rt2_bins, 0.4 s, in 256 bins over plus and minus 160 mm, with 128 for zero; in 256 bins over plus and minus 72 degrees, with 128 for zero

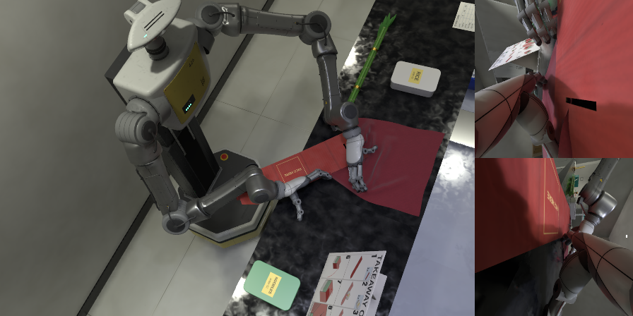R 634 -119 -4, 76 -11 -64, 19 98 6, 104, tips 6 -39 114, 24 142 112, 7 143 112, -12 143 108. L 767 64 -4, 71 2 -71, -9 99 -6, 104, tips 6 39 114, 25 -142 112, 7 -143 112, -11 -143 108. Base. Camera 846 -624 1451, -34 33 -88, 88 45 -17

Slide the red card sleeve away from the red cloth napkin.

0 133 135 128 127 128 140 0 128 128 128 129 129 128 128 128 128 128 128 128 128 128 128 128 128 128 0 128 128 128 128 128 128 128 128 128 128 128 128 128 128 128
